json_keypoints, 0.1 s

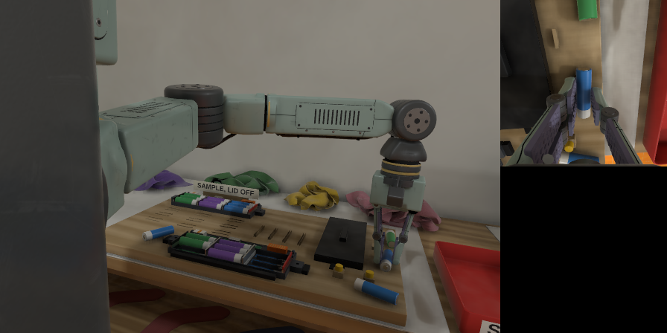R 703 -321 47, 0 1 -100, -19 -98 -1, 17. Base. Camera 66 -214 316, 95 25 -20, 26 -96 5
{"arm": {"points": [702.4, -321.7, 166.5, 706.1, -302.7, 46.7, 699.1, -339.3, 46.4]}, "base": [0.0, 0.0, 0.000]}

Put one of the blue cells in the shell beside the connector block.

{"arm": {"points": [700.7, -320.5, 180.5, 704.4, -305.8, 60.6, 699.2, -335.0, 60.5]}}
